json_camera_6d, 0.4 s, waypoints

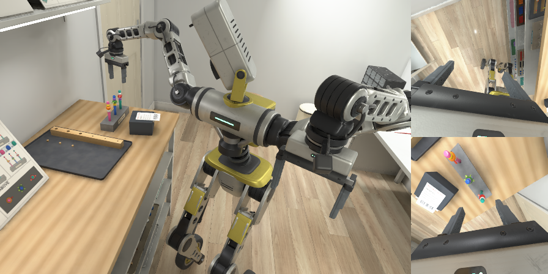R -438 -292 1416, -11 85 52, -87 -33 37, 70. L 193 116 559, -10 85 52, -81 -37 46, 110. Base. Camera 742, 10 -85 -52
{"right": {"position": [-0.438, -0.292, 1.416], "rotation": [-0.489, 0.409, -0.770, -0.866, -0.334, 0.373], "gripper": 0.070}, "left": {"position": [0.193, 0.116, 0.559], "rotation": [-0.581, 0.370, -0.724, -0.807, -0.373, 0.457], "gripper": 0.110}, "base": [0.000, 0.000, 0.000]}

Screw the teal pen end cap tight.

{"right": {"position": [-0.436, -0.301, 1.399], "rotation": [-0.401, 0.440, -0.803, -0.910, -0.291, 0.295], "gripper": 0.070}, "left": {"position": [0.193, 0.116, 0.559], "rotation": [-0.581, 0.370, -0.724, -0.807, -0.373, 0.457], "gripper": 0.110}, "base": [0.000, 0.000, 0.000]}
